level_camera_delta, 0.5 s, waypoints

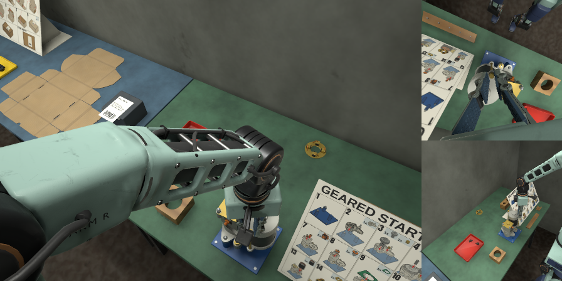R 24 648 250, -1 100 -1, -100 -1 -4, 15. Base. Camera 1719, -8 79 61, 100 10 0

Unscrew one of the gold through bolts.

R500500500500501500492 B500500500
